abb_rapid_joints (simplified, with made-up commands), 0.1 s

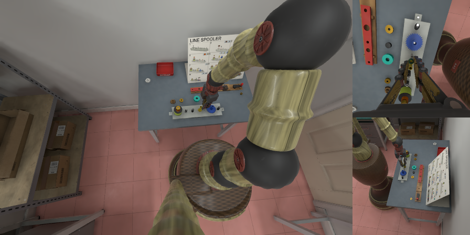R joints 2 3 34 120 1 23 -107, 416 -9 97, 0 0 -100, -97 -25 0, 15. Torso joints 231. Camera 31 189 896, 36 -2 -93, -4 -100 0
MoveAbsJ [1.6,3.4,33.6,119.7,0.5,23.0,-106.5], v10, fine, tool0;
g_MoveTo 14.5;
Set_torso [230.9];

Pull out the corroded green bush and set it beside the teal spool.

MoveAbsJ [-1.2,4.1,31.9,117.5,0.5,26.5,-103.8], v200, fine, tool0;
g_MoveTo 8.9;
